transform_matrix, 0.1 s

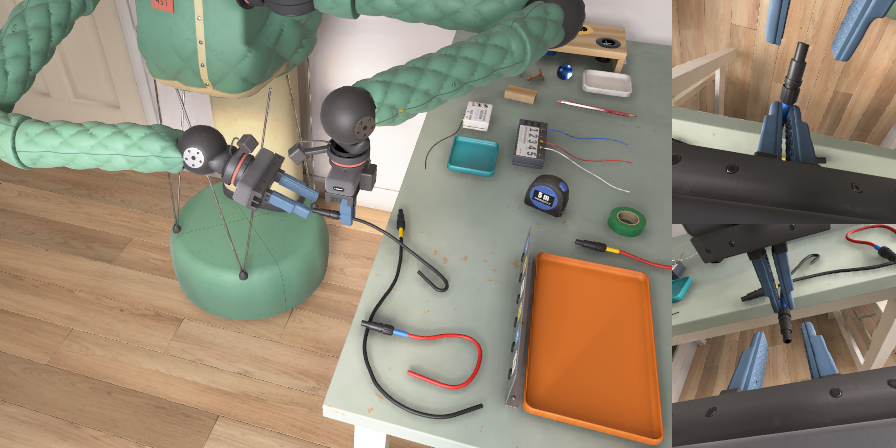R 523 459 55, -5 93 -36, 100 6 0, 36. L 520 535 45, 0 0 -100, -100 -6 0, 6. Camera 1258 791 761, -68 -26 -69, -35 94 -1
right matrix: -0.021 0.998 -0.054 0.523 0.362 0.058 0.931 0.459 0.932 -0.001 -0.362 0.055; gripper: 0.036
left matrix: 0.058 -0.998 0.000 0.520 -0.998 -0.058 0.001 0.535 -0.001 0.000 -1.000 0.045; gripper: 0.006

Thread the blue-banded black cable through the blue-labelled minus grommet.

right matrix: -0.018 0.998 -0.055 0.522 0.363 0.058 0.930 0.481 0.932 -0.004 -0.363 0.048; gripper: 0.034
left matrix: 0.059 -0.998 0.000 0.520 -0.998 -0.059 0.001 0.535 -0.001 0.000 -1.000 0.046; gripper: 0.000
